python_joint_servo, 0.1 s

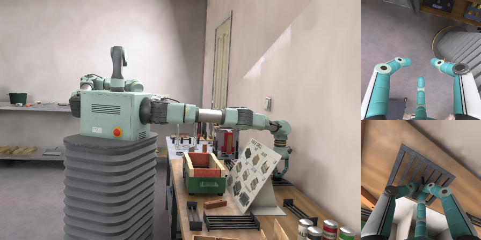R joints 87 71 -106 42 -103 90 -85, 408 -720 64, 0 0 -100, -89 -46 0, 2, tips 0 -14 146, 6 4 145, -5 4 145. L joints 110 34 -99 107 -107 106 -76, 466 139 240, 0 1 -100, -40 -92 -1, 47, tips 0 32 146, 27 -16 147, -27 -16 146. Torso joints 355. Base. Camera -1225 -768 517, 93 34 -12, 34 -94 4
right.servo_j([1.513, 1.242, -1.855, 0.731, -1.796, 1.579, -1.480])
right.gripper.move(0.002)
right.move_thumb(0.000, -0.014, 0.146)
right.move_index(0.006, 0.004, 0.145)
right.move_middle(-0.005, 0.004, 0.145)
left.servo_j([1.918, 0.586, -1.736, 1.860, -1.874, 1.843, -1.319])
left.gripper.move(0.047)
left.move_thumb(0.000, 0.032, 0.146)
left.move_index(0.027, -0.016, 0.147)
left.move_middle(-0.027, -0.016, 0.146)
torso.move(0.355)
base.move(0.000, 0.000, 0.000)

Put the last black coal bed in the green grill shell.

right.servo_j([1.557, 1.253, -1.864, 0.750, -1.829, 1.614, -1.483])
right.gripper.move(0.023)
right.move_thumb(0.000, 0.010, 0.131)
right.move_index(-0.021, -0.011, 0.122)
right.move_middle(0.022, -0.013, 0.122)
left.servo_j([1.918, 0.587, -1.736, 1.862, -1.874, 1.843, -1.318])
left.move_middle(-0.028, -0.016, 0.146)
